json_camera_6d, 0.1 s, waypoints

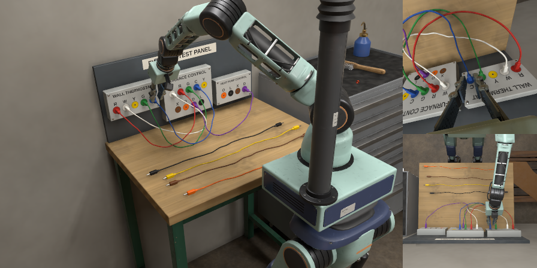R -171 -147 1537, -26 50 83, -85 30 -44, 21. Base. Camera 785, -6 -87 -48
{"arm": {"position": [-0.171, -0.147, 1.537], "rotation": [0.468, 0.815, -0.342, -0.845, 0.299, -0.443], "gripper": 0.021}, "base": [0.000, 0.000, 0.000]}

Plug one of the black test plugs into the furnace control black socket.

{"arm": {"position": [-0.162, -0.132, 1.488], "rotation": [0.627, 0.740, -0.242, -0.689, 0.383, -0.616], "gripper": 0.021}, "base": [0.000, 0.000, 0.000]}
